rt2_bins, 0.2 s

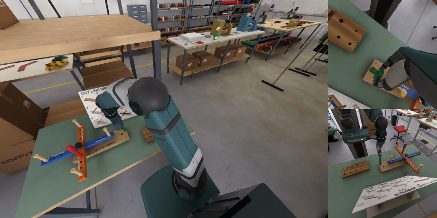R 515 209 164, 59 -8 -80, -79 10 -60, 15, tips 15 25 124, 15 66 125, 7 45 63. Base. Head -25 47. Camera 12 139 753, 62 -30 -73, -43 -90 0

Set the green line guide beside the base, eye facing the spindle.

0 135 145 124 127 128 152 255 128 128 128 128 128 128 128 128 128 128 128 128 128 128
